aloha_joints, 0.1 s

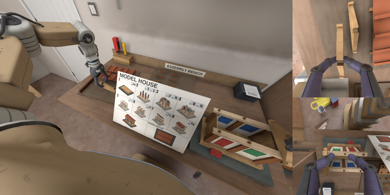R joints 145 45 -112 125 -84 41 76, 293 -294 288, -1 0 -100, 1 100 0, 34, tips 0 -25 146, 0 25 147. L joints 111 54 -126 74 -74 16 -72, 412 500 101, 0 0 -100, 100 -2 0, 9, tips 0 11 145, 0 -14 146. Torso joints 534. Base. Head 25 50. Camera 88 34 549, 58 27 -77, 42 -91 0
[1.941, 0.940, -2.197, 1.300, -1.298, 0.284, -1.257, 0.07, 0.000, 0.011, 0.145, 0.000, -0.014, 0.146, 2.533, 0.780, -1.949, 2.190, -1.466, 0.717, 1.325, 0.27, 0.000, -0.025, 0.146, 0.000, 0.025, 0.147, 0.534, 0.000, 0.000, 0.000, 0.435, 0.873]

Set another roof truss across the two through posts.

[1.976, 0.825, -2.170, 1.268, -1.358, 0.334, -1.258, 0.00, 0.000, -0.015, 0.130, 0.000, 0.024, 0.122, 2.532, 0.780, -1.950, 2.189, -1.466, 0.716, 1.324, 0.27, 0.000, -0.026, 0.146, 0.000, 0.025, 0.147, 0.534, 0.000, 0.000, 0.001, 0.433, 0.873]
